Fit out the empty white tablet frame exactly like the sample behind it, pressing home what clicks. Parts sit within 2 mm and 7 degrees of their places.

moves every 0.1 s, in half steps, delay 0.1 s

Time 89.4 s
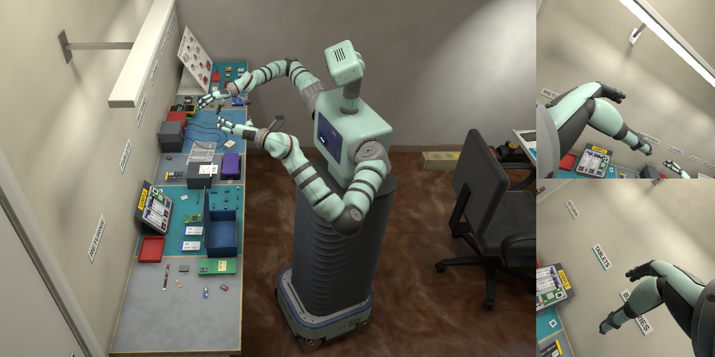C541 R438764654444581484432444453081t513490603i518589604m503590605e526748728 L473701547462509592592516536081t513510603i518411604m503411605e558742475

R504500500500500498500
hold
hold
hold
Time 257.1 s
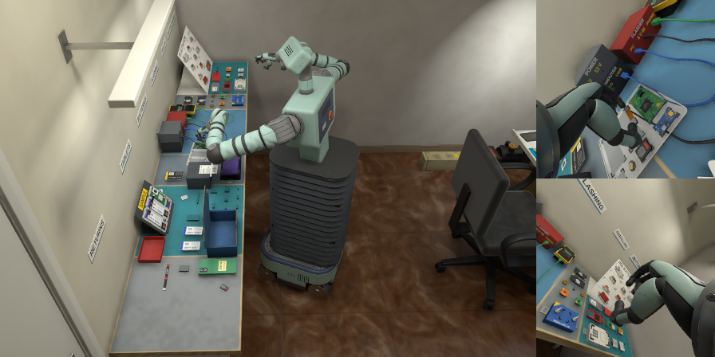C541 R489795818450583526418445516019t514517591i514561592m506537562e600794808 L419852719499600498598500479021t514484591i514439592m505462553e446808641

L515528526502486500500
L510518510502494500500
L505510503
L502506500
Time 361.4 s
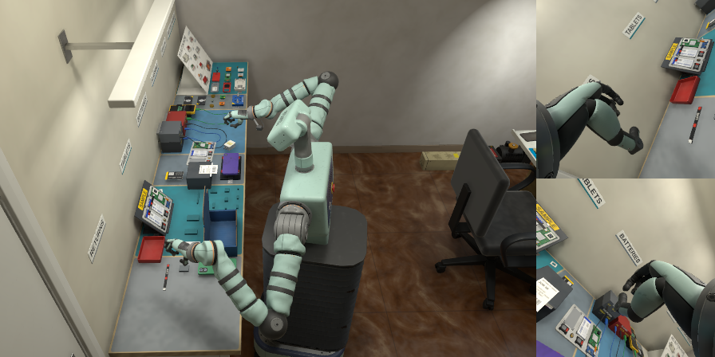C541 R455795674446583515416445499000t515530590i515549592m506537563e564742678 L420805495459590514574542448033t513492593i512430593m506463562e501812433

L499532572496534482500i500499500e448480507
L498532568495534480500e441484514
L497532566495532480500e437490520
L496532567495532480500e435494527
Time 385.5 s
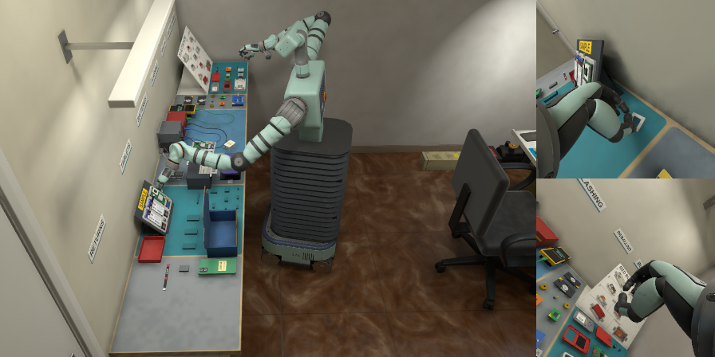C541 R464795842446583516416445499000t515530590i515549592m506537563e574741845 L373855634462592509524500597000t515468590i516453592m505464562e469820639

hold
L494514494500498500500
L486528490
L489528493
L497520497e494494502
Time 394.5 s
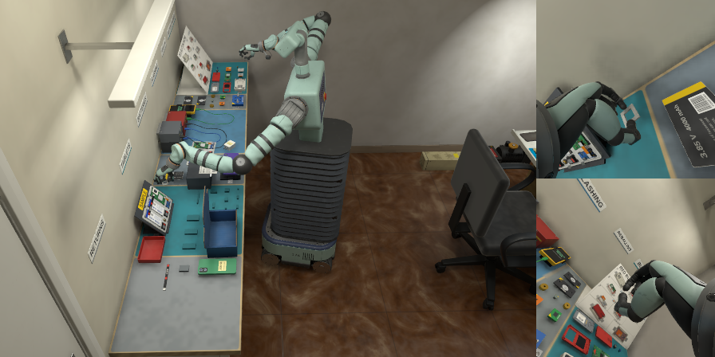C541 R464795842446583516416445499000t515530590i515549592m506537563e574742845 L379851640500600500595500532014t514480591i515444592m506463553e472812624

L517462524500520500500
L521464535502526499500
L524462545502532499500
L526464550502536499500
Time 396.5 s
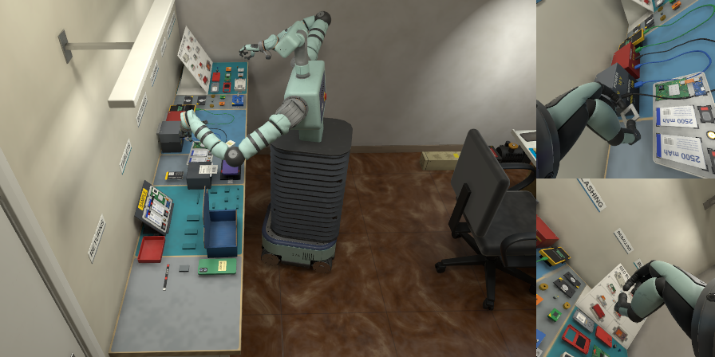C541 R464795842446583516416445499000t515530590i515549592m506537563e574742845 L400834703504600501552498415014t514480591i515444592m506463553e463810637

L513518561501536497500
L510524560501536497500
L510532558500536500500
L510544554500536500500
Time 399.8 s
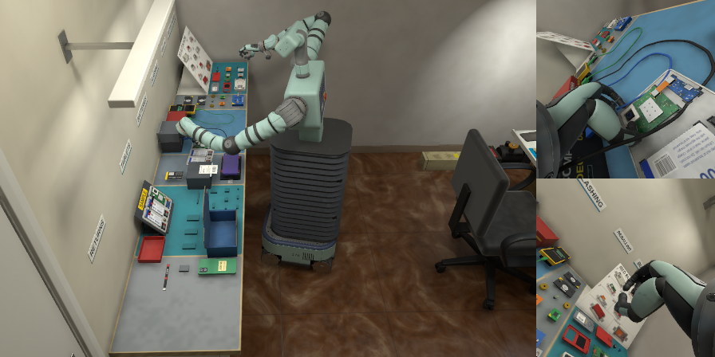C541 R464795842446583516416445499000t515530590i515549592m506537563e574742845 L405860727506600499497500400018t514482591i515440592m506463557e459816664

Li499500500m500500504
hold
hold
Lt500494500i500505500m500500501
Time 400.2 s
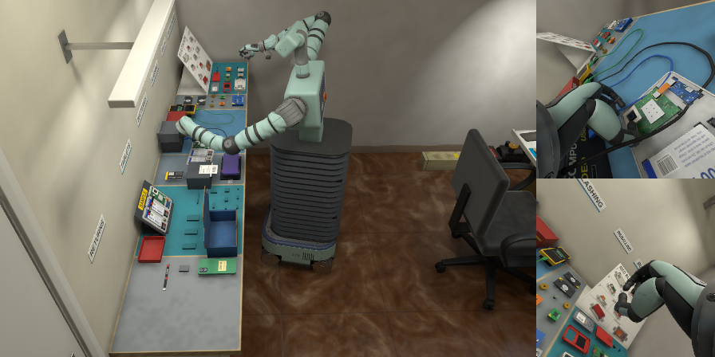C541 R464795842446583516416445499000t515530590i515549592m506537563e574742845 L405859727506600499497500400018t514482591i514439592m506463562e459816664

Li501505500
Li501505500
Li501505500
Li500505500
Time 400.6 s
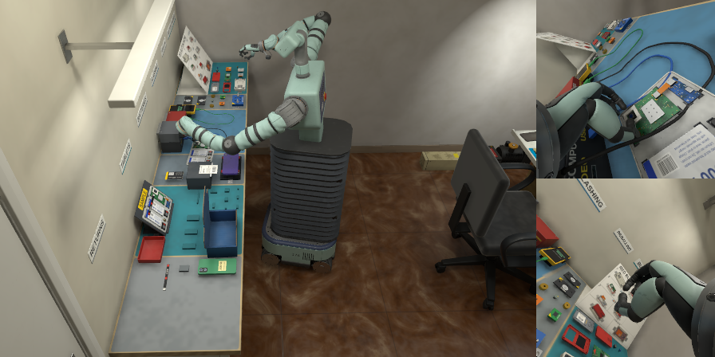C541 R464795842446583516416445499000t515530590i515549592m506537563e574742845 L405859727506600499497500400010t514477591i515445592m506463562e459816664

Lt500499500i500504500
Lt500498500
Lt500497500
Lt500499499i500502499
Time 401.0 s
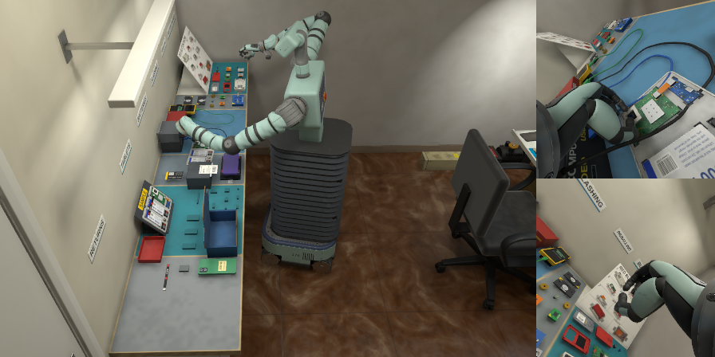C541 R464795842446583516416445499000t515530590i515549592m506537563e574742845 L405859727506600499497500400006t514475591i515449592m506463562e459816664

Lt501495497i501506497m500500498
L501498497501500504500t500500499i500500499m499500500
L501498497501500508500t501496498i501503498m500500499
L501502497501500510500t500500501i499497501m500500501
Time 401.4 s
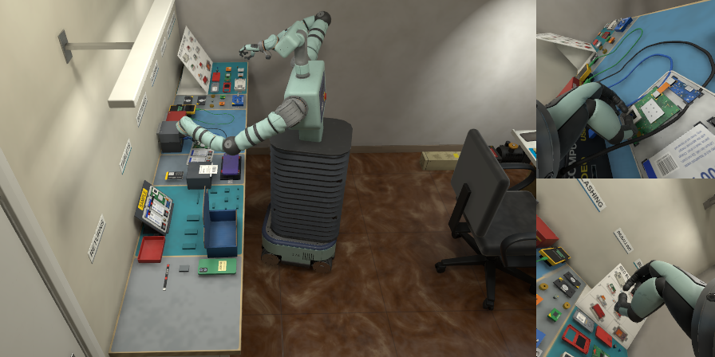C541 R464795842446583516416445499000t515530590i515549592m506537563e574742845 L404859727503600500497500400002t515472589i516452590m505463561e459817663

L503510497m500500501
L503512497i499497502
L502512499
L502516499
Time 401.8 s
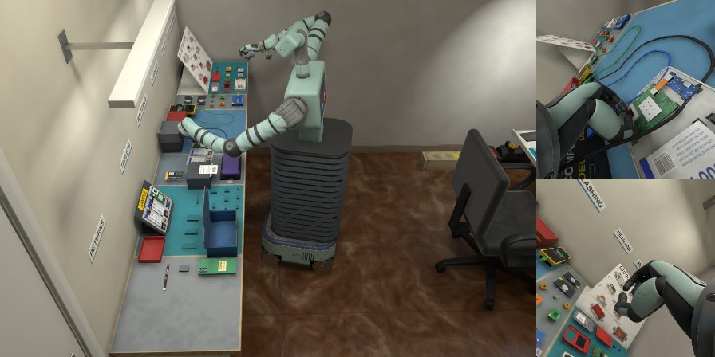C541 R464795842446583516416445499000t515530590i515549592m506537563e574742845 L404861727500600500497500400002t514471589i515451590m505463562e460818662

L502520499t500501502
L501524497t500501503i499498502
L501528497i499497503
L501530497t501500502i500500501
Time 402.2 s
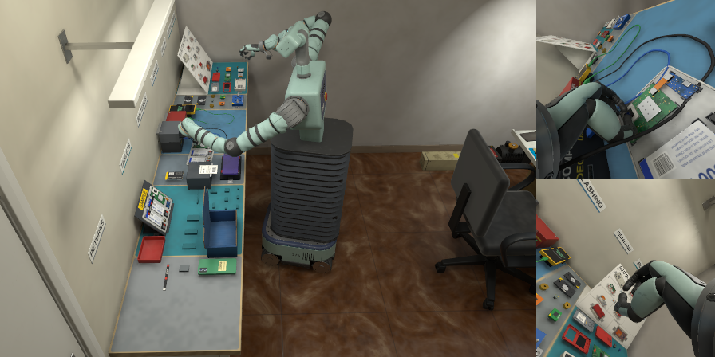C541 R465795842446583516416445499000t515530590i515549592m506537563e574742846 L404861727500600501497501400002t514472588i515451590m505463562e460818663

L501530497497500499500t501495500i501504499m500500498
Lt501491498i501508497m500500497
Lt502487497i502511496
L501522497t502487497i502512496m500500497
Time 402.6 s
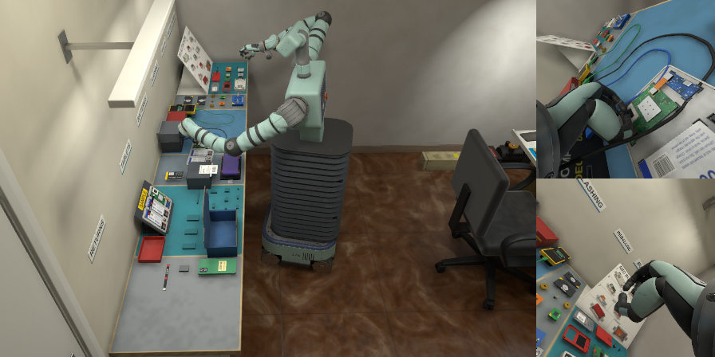C541 R465795842446583516416445499000t515530590i515549592m506537563e574742846 L404862728500600501497501400000t514467585i516453587m505463560e460818663

L502512493t502491499i502510497
L503500490t501496501i501506500m500500497
L501490491t501499502i501504501
L502482493t501501502i500502501m500500497
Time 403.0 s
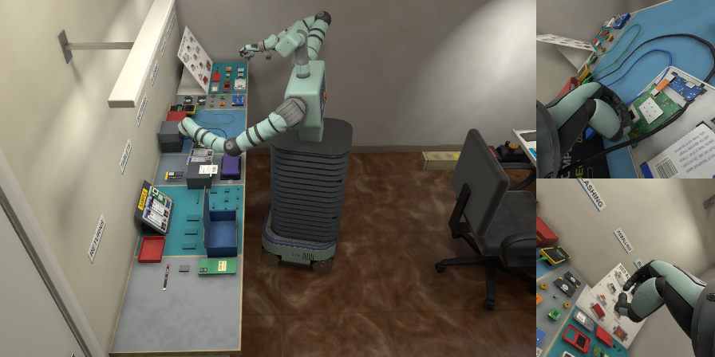C541 R464795842446583516416446499000t515530590i515549592m506537563e574742845 L404861727500600500497500400000t515464586i517455588m505463557e460818663

L503474497i499502500
L500472500t500507503i499493502m500501506
L496474499i499494502m500500506
L497484499m500500505
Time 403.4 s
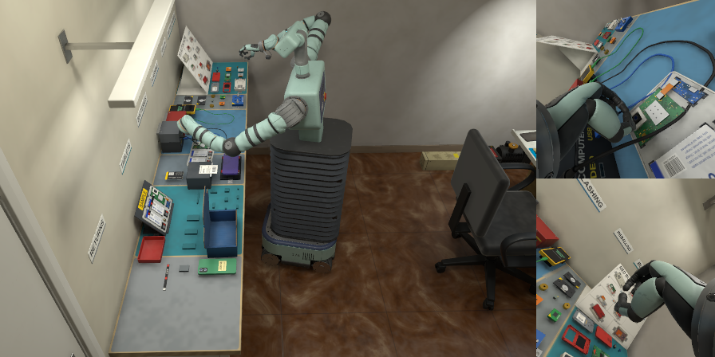C541 R464795842446583516416445499000t515530590i515549592m506537563e574742845 L404857727500600500497500400000t515468589i516453591m505464558e459817662

Lm500500502
Lm500500502
L501496497t500502500i500498500
L501494496
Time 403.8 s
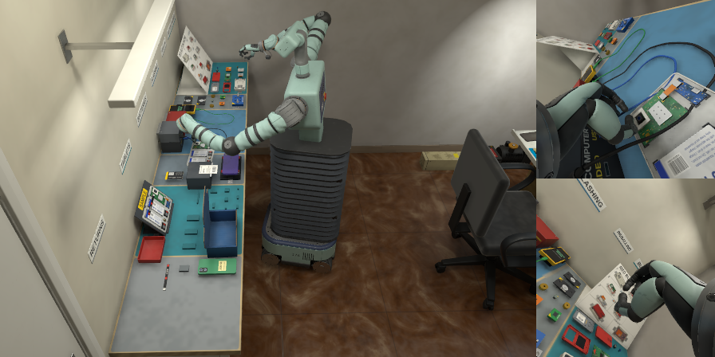C541 R464795842446583516416445499000t515530590i515549592m506537563e574742845 L403856727500600500497500400003t515472590i515449592m505464562e459816662

L498492494
hold
L499496498
hold
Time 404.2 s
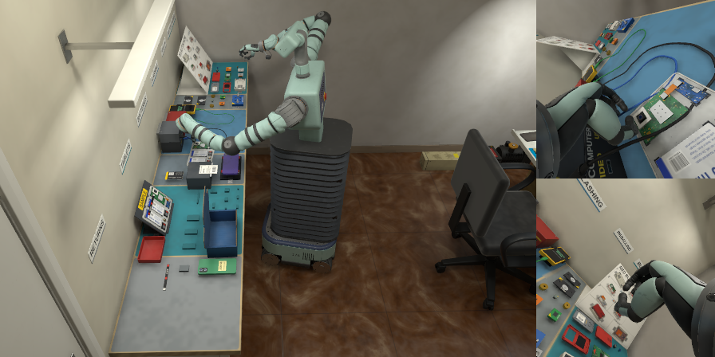C541 R464795842446583516416445499000t515530590i515549592m506537563e574742845 L403855727500600500497500400005t515473590i515448592m505464562e458815662

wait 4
L501498496
hold
hold
L503478490501500502500t500501500i500499500
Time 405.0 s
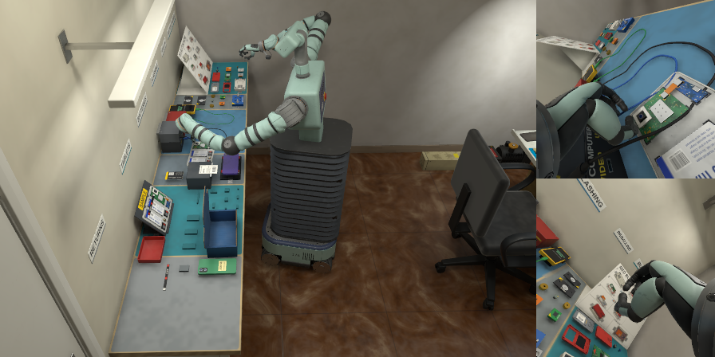C541 R464795842446583516416445499000t515530590i515549592m506537563e574742845 L403855726500600500497500400005t515473590i515448592m505464562e458815662

L506458481502502506500t499503500i499497500
L508444468503510514500
L509436452500516519500
L512432438497522522500t500501500
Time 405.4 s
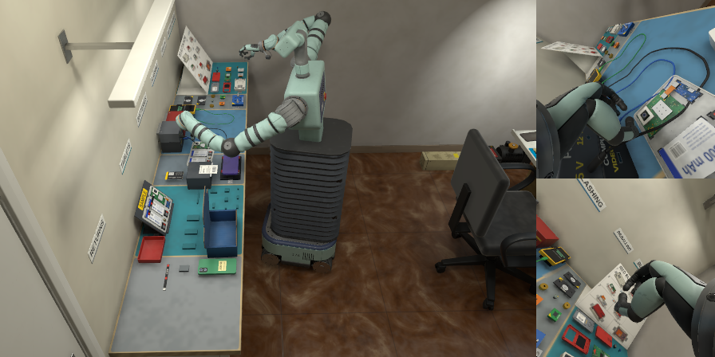C541 R464795842446583516416445499000t515530590i515549592m506537563e574742845 L403846721492600501492500400008t514476590i514445592m505464562e459813653

L513428430495524523500
L512428426493524524500
L512432426493526522500
L514434425490526520500
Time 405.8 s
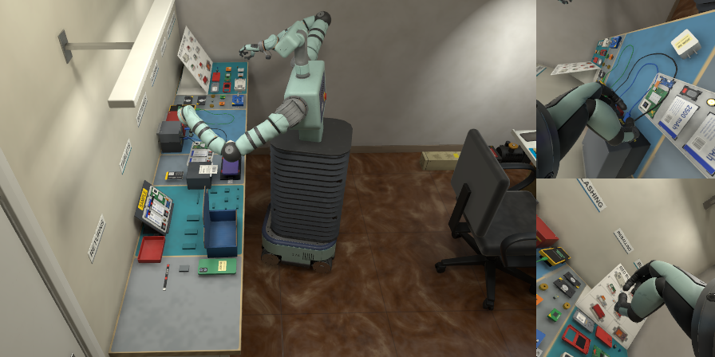C541 R464795842446583516416445499000t515530590i515549592m506537563e574742845 L405832708476597500477494403009t514476590i514445592m505464562e460809642

L515434423488526519500
L515434423487526517500
L515434423487526517500
L517434422484528516500
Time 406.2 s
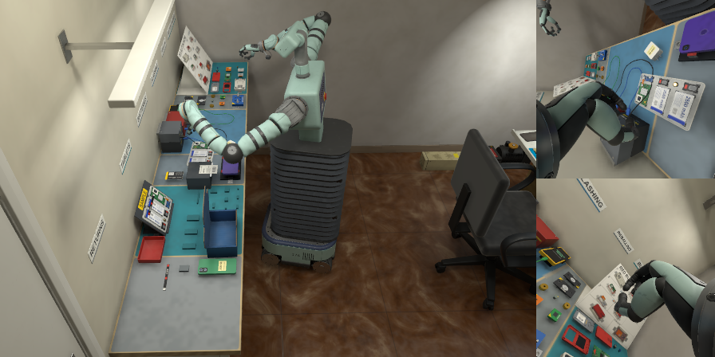C541 R464795842446583516416445499000t515530590i515549592m506537563e574742845 L408816689460591498458480411009t514476590i514445592m505464562e464798626

L517436422483528512500e516452461
L518436424485526512500e515452465
L519438428485526512500e521450463
L520446436486522509500e520456467
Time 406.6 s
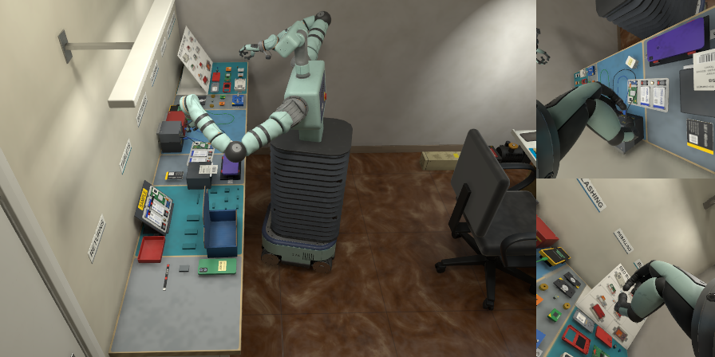C541 R464795842446583516416445499000t515530590i515549592m506537563e574742845 L411802673449586497444465425009t514476590i514445592m505464562e468787617

L520458448489516506500
L513476470494508502500
R502496499
hold
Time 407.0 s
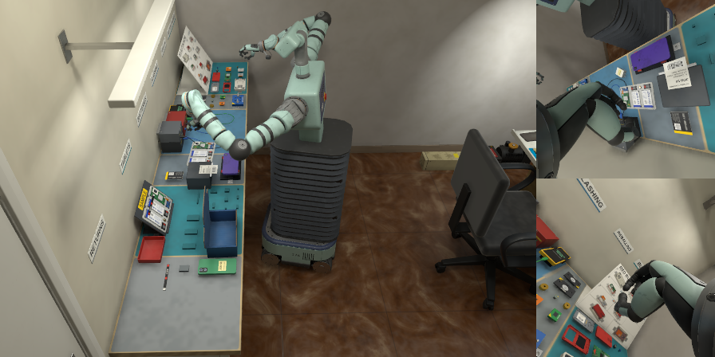C541 R464795842446583516416445499000t515530590i515549592m506537563e574742845 L414795664446584497439458433009t514476590i514445592m505464562e471782613

L500498500500500500500
L502496499
hold
hold
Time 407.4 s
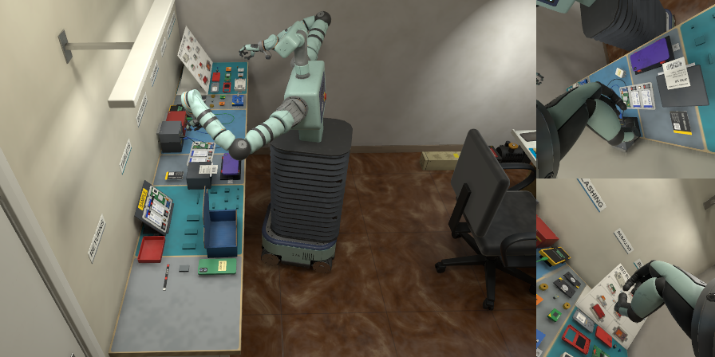C541 R464795842446583516416445499000t515530590i515549592m506537563e574742845 L414795664446584497439458433009t514476590i514445592m505464562e471782613

hold
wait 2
B499501500
B498505498
L504496499 B496511496
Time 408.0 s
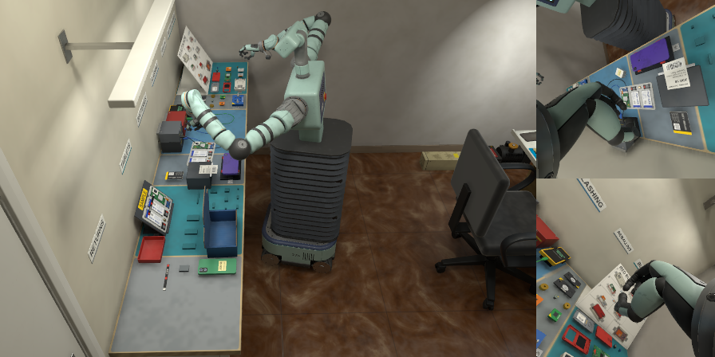C541 R464795842446583516416445500000t515530590i515549592m506537563e574742845 L414795664446584497439458433009t514476590i514445592m505464562e471782613

B493517494
B490522493
B488527491
B486533489
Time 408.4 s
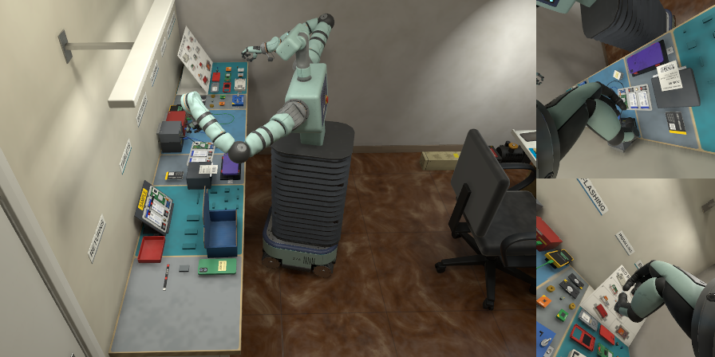C541 R468795835446583517416445501000t515530590i515549592m506537563e578741837 L415795658446584498437458434009t514476590i514445592m505464562e471782607

B484538487
B482542485
B481546484
B479550483
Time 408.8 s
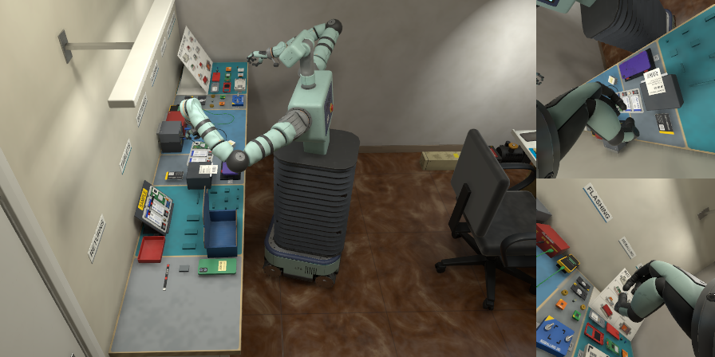C541 R477795820447583519416445505000t515530590i515549592m506537563e586742818 L416795645446584501435458437009t514476590i514445592m505464562e470782592

B478553481
B476557480
B475560480
B474562479
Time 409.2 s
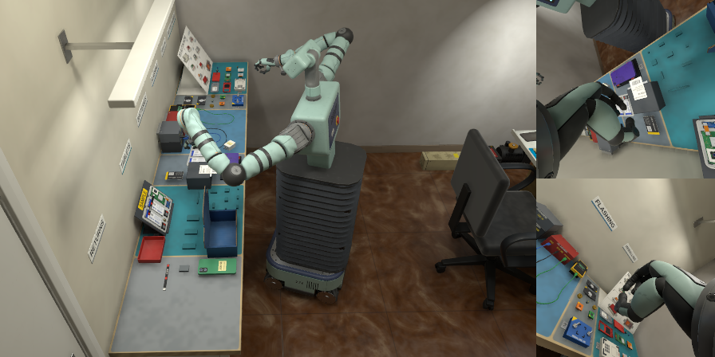C541 R490795795448583522417445510000t515530590i515549592m506537563e599742783 L417795625446584504431458441009t514476590i514445592m505464562e467782566

B474564478
B473565477
B473566477
B473566477
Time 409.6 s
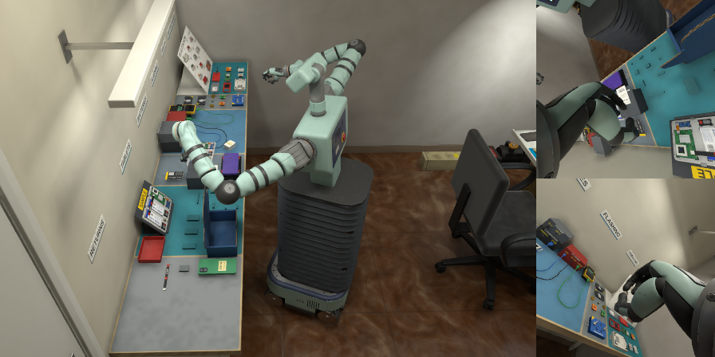C541 R501795768450583526418445516000t515530590i515549592m506537563e609742749 L416795603446584508427458446009t514476590i514445592m505464562e462782542

B473566478
B473566478
L502498499 B473564478
B474562478
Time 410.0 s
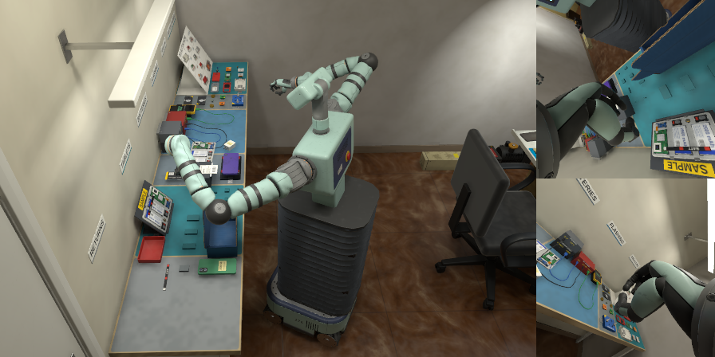C541 R509794740452583530419445522000t515530590i515549592m506537563e616742714 L414795581447584512423458452009t514476590i514445592m505464562e455782517

B475560479
B476558480
B477555481
B478552482
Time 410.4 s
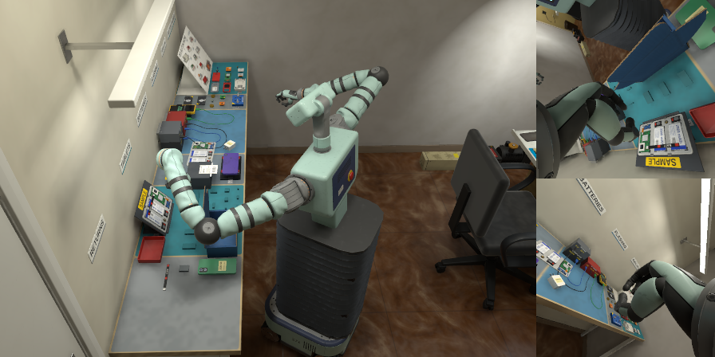C541 R516794715454583533421445527000t515530590i515549592m506537563e621742682 L410795563448584515420458457009t514476590i514445592m505464562e448782496

B480548484
B482543485
B484539486
B485534488
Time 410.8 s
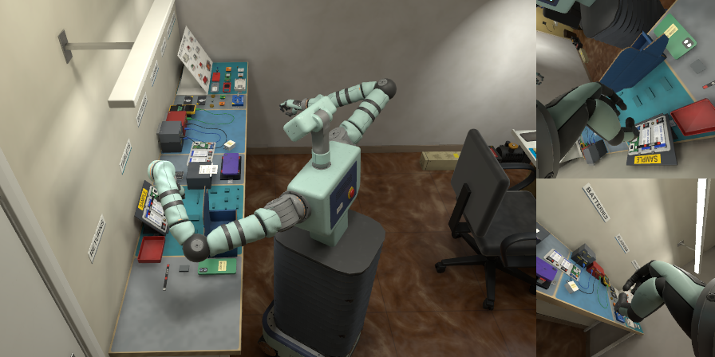C541 R520794695456583535422445530000t515530590i515549592m506537563e623742658 L407795548449584518418458460009t514476590i514445592m505464562e441782481

B487529490
B490524492
B492518494
B494513496
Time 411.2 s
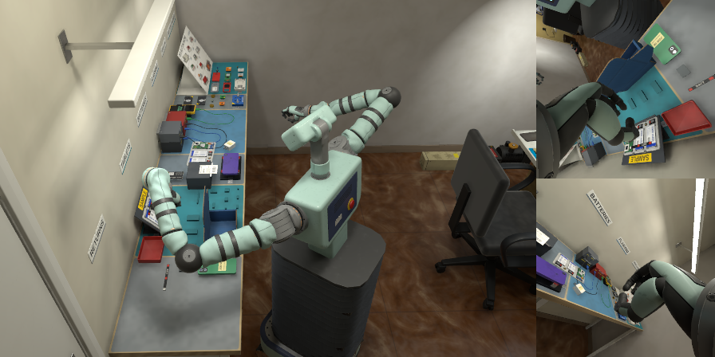C541 R522794684457583536423445532000t515530590i515549592m506537563e624742644 L405795540449584519417458462009t514476590i514445592m505464562e438782472

B497507497
hold
hold
hold
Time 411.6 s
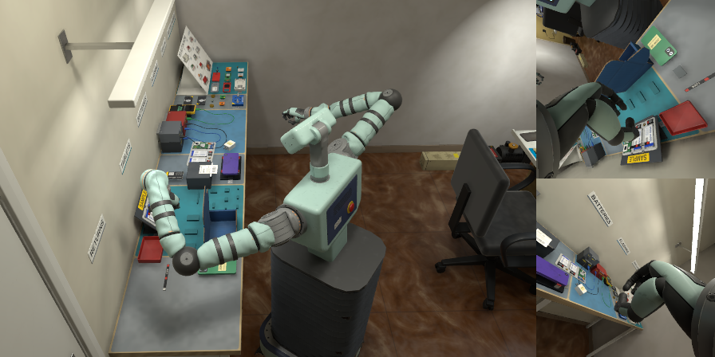C541 R522795683457583536423445533000t515530590i515549592m506537563e624742642 L405795540449584519417458463009t514476590i514445592m505464562e437782470

hold
hold
hold
hold
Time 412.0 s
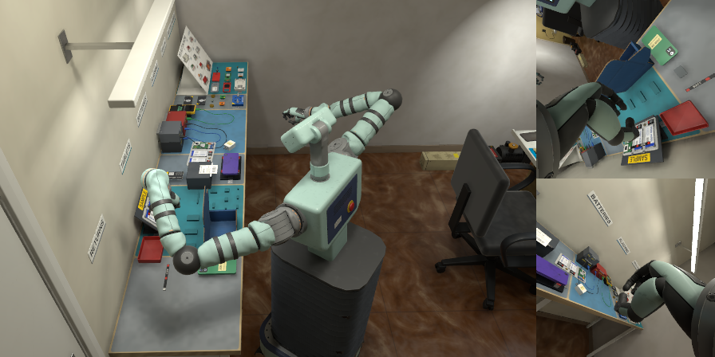C541 R522794683457583536423445533000t515530590i515549592m506537563e624742642 L405795540449584519417458463009t514476590i514445592m505464562e437782470

hold
L502526490497504500500
L501558477494506497500
L500578467490510495500
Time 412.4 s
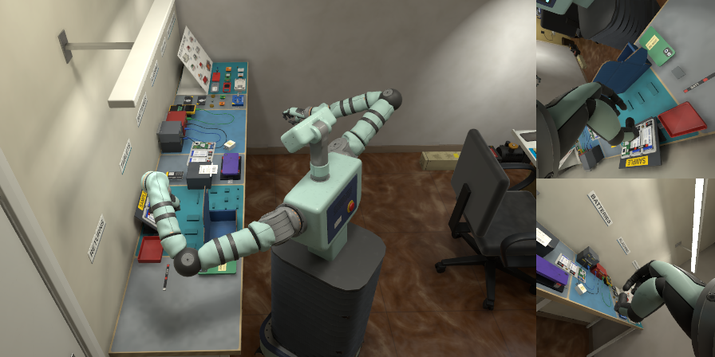C541 R522795683457583536423445533000t515530590i515549592m506537563e624742642 L405800538450584519416458465009t514476590i514445592m505464562e438783469

L497588462486514494500
L496588460483514491500
L494588459481514488500e508536500
L494590459482514484500e504536507
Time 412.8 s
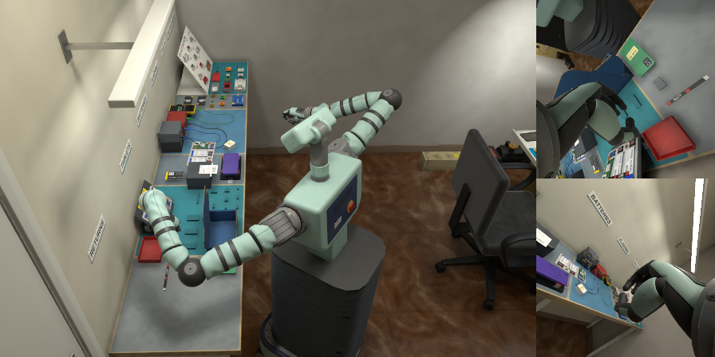C541 R522794683457583536423445533000t515530590i515549592m506537563e624742642 L404822529459590513410461480009t514476590i514445592m505464562e441793466

L492588459482514481500e502530511
L490588460481512477500e498526521
L490584460484510474500e495524530
L491576467487508474500
